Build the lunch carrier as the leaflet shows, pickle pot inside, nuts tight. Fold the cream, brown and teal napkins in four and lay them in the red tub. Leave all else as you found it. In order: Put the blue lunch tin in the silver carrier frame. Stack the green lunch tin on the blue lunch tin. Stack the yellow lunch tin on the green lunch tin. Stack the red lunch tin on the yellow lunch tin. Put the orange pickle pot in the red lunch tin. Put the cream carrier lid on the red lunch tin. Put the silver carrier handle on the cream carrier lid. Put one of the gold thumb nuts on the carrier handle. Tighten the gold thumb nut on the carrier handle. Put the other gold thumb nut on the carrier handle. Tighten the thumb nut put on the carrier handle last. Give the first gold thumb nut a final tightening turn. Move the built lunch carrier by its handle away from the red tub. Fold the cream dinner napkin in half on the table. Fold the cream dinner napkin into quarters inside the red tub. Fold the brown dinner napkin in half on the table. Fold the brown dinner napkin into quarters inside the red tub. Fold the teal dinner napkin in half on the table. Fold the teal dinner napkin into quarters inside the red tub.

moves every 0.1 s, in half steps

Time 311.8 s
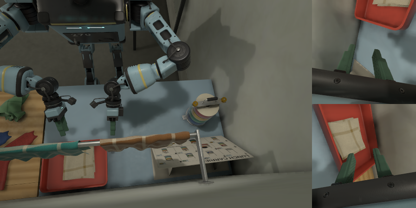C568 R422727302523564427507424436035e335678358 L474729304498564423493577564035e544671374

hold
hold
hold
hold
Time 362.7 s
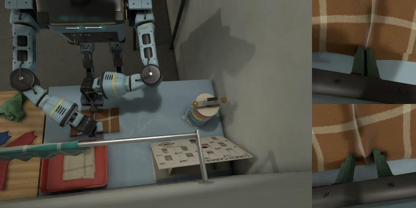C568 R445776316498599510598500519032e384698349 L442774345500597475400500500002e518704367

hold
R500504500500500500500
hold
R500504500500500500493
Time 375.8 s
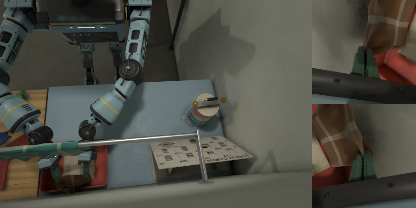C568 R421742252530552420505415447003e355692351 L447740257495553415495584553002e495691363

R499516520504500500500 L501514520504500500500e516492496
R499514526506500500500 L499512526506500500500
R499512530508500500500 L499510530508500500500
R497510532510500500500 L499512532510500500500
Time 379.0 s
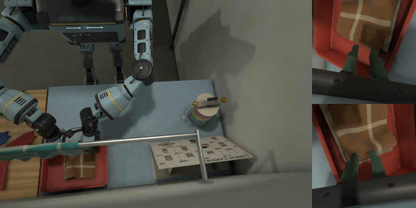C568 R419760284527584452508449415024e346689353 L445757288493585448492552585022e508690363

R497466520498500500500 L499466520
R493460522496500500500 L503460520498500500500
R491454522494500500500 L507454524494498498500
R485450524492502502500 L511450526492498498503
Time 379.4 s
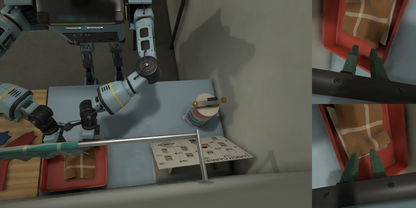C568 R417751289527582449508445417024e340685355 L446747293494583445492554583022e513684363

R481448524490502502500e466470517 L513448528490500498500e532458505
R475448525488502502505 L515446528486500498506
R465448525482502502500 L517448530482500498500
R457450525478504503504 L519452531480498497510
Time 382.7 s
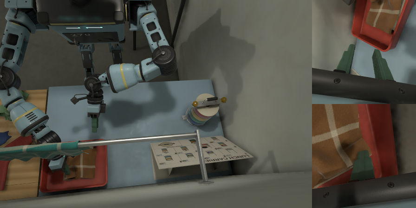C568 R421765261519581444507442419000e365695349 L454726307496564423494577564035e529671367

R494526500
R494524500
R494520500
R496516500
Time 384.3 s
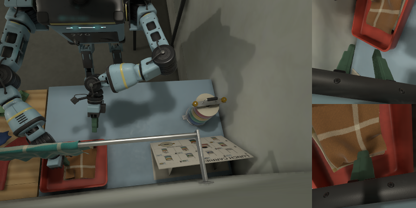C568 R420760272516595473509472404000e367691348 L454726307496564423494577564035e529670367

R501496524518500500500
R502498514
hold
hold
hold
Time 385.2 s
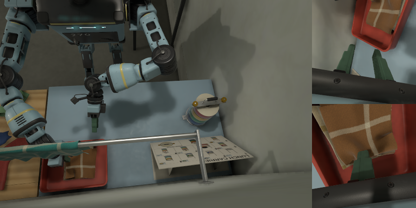C568 R420762276516597483509481402000e369692348 L454726307496564423494577564035e529670367

R496526510
R496526506504500502500
R494524502
R494524502
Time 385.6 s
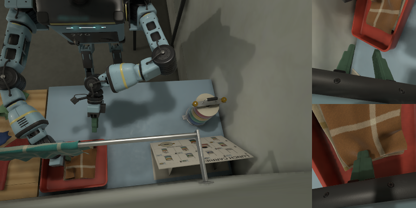C568 R418768278515598486509485402000e370695349 L454726307496564423494577564035e529670367

R494522500
R494516500
R498510500
R498502500
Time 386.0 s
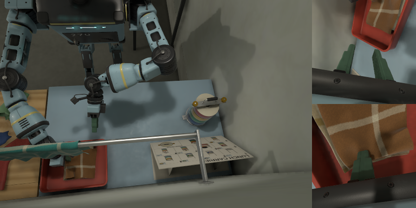C568 R417771278515598486509485402000e371697349 L454726307496564423494577564035e529670367

R500490502498500500500e488486498
R498478502496500500500e478478497
R498466502494500498500e472476499
R498458504494500498500
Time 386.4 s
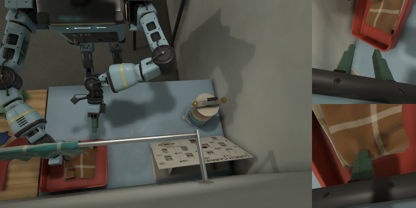C568 R417767278515597483509482402000e366693349 L454726307496564423494577564035e529670367

R494454508490500500500
R488454512484500500500
R482448516476500499500
R475446521472500499500
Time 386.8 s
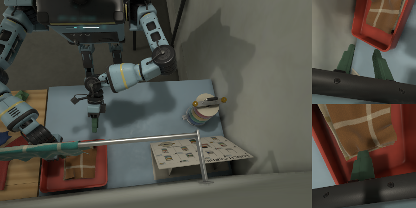C568 R415756280516594471509470405000e354686350 L454726306496564423494577564035e529670367

R473448523470500497500
R475450523472500497500e431468528
R481458520476500497500e447476525
R488470514484500498500e463488519
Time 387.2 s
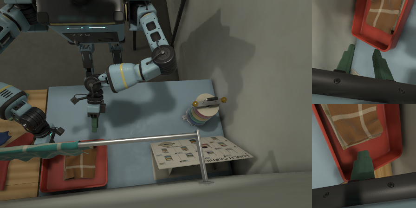C568 R410745285518586452508450414000e339680356 L454726307496564423494577564035e529670367

R492486506492498500500e486492508
Re494496504
R502500500500500500500
hold
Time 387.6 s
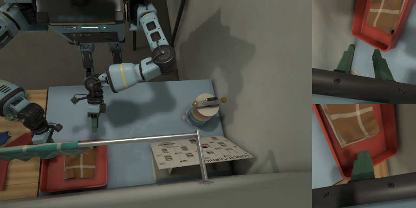C568 R409744286519584449508447416000e337679357 L454726307496564423494577564035e529670367

hold
R496496502494500500510 L500498498498500500500
R494492502488502500508 L500496496494500498500
R492486504484504500500 L500496496488500498500
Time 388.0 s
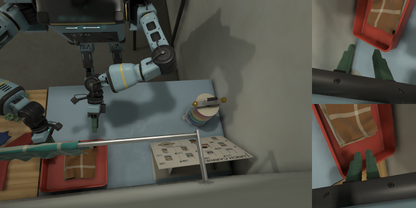C568 R408743286519582445507443418009e336679358 L454726306497562422494578562035e528670367

R490482506478504501503 L498494494484498498503
R488478508472504501500 L498492492480498499500
R486476510470504499511 L496490492478500499500
R486472512468504499500 L496490492478500497500
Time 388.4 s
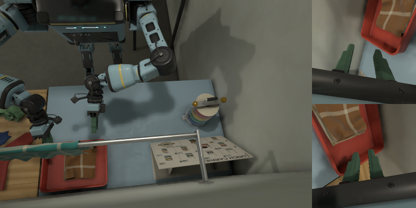C568 R406738288517569430505428430018e330681361 L454724305498551414495586551038e527672366

R486472512466504501506 L498490490478498497500
R486472510466504501500 L498490490478498497500
R486470510466504499506 L498490490478498497503
R486470512466504499500e484514514 L498490492476498497500e484504496
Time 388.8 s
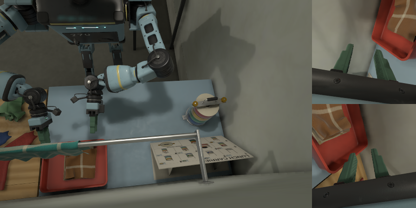C568 R403731290515549414503413451030e325685365 L453722302500536407496593536041e525674365

R484470514466506501506 L496490492476500497500
R486468514466506501500 L498488492478500497500
R486470514466504499505 L498488492478498497500
R486470512466504499500 L498488492478498497500
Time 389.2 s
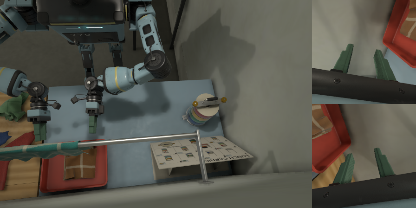C568 R400725294512526404501403474041e322689368 L453720301501519402498598519041e522676364

R486468508466504499504 L498486490476498497503
R490462502466504501500 L500482488474498499500
R492460496466504501500 L498474488472498499500
R496456488466502499500e508504494 L500466484470498499500e482500496
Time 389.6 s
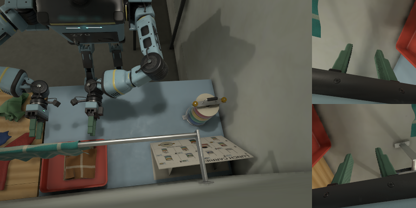C568 R397717294509501400500400499045e321693369 L453715298503499400499600499044e519679364

R499452480466502499500 L501460480470498499500e484496498
R499448472466502499500 L501454480468498501500e482498498
R501450470466502499503 L503454480466498501503
R501448470466502501500 L503454480466498499500
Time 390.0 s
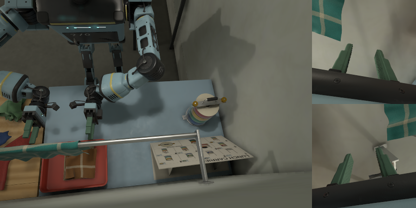C568 R397706289508475404499403525048e324693367 L453706294504475403499597475047e515678363

R501448472468502501500 L503454478468498499500
R501448472468500499500 L503452480468498501500
R501450474468500499500 L500454482468498501500e490524498
R501456476470502499500e522498483 L502460484470498501500e496534500
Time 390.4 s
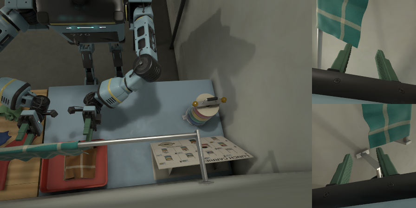C568 R397694283508452413499412548048e329694363 L453695290505452412500588452047e512681362

R503462480474502499503e522494483 L504466486474498501503e496530500
R500468486480500499500 L502472490480498499500e492516500
R500480490488500502500 L500484494488498500500
R498488494494500500500 L500488496492500500500
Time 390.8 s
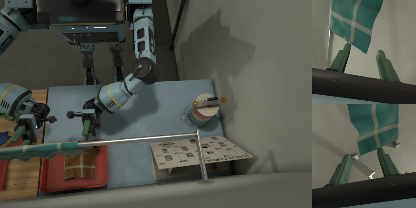C568 R398688279507439421499421561051e333693361 L454689287507439421500579439050e510685362

R500498498498500500500 L500496498498500500500
hold
hold
hold
hold
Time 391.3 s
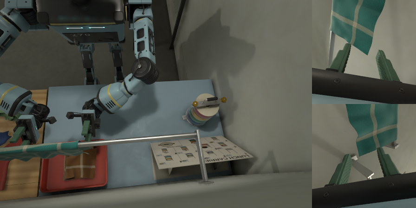C568 R398687279507438422499421562051e333693360 L453689287507439421500579438050e510685362

R502492490 L502492490
R505484478 L505484478
R507478468 L505478472
R507476466 L503478470
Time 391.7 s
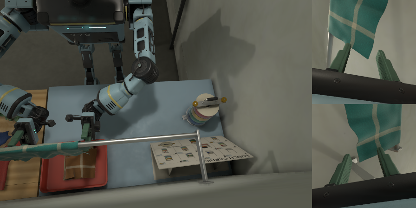C568 R399684274507438422500421562051e335692359 L454685282507439421501579438050e510684362

R507476468 L503478470
R507480474 L503482476
R502488486 L502490486
hold
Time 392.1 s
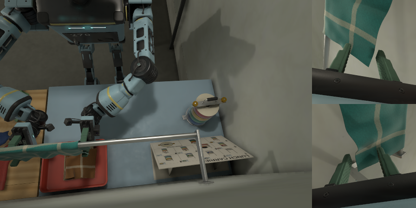C568 R400680269507438422499421562051e338691357 L455682278507439421500579438050e509683362

hold
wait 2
R500500500500500500479 L500500500500500500479
hold
hold
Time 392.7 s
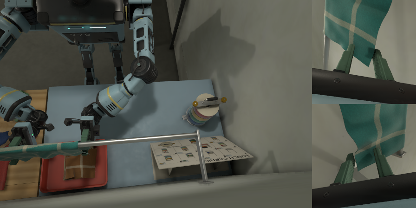C568 R400680269507438422499421562031e338691357 L455682278507439421500579439030e509683362

hold
R500500500500500500484 L500500500500500500484
hold
hold
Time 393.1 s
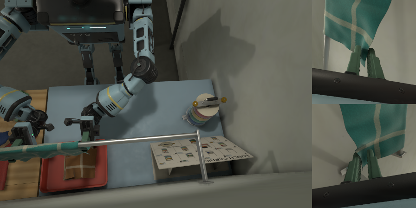C568 R400680269507438422499421562014e338691357 L455682278507439421500579439013e509683362

hold
R500502500500500500493 L500500500500500500493
R502502500500500500493 L500500500500500500493
R502500500500500500495 L500500500500500500495
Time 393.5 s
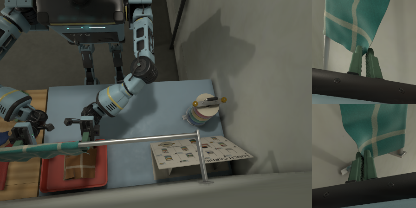C568 R400680269507438422499421562004e338691357 L455682278507439421500579439009e509683362

L502500500500500500495
hold
hold
hold
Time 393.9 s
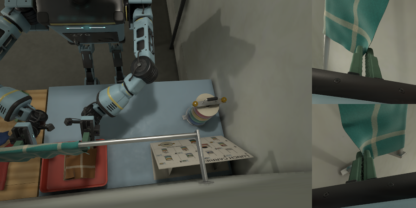C568 R400680269507438422499421562002e338691357 L455682278507439421500579439007e509683362

hold
hold
R500500500500500500536 L500500500500500500528
hold
hold
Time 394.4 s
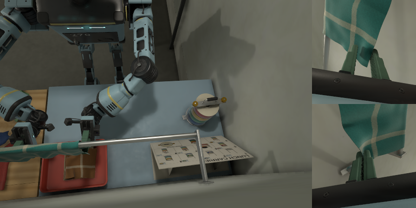C568 R400680269507438422499421562002e338691357 L455682278507439421500579439032e509683362

hold
hold
hold
hold
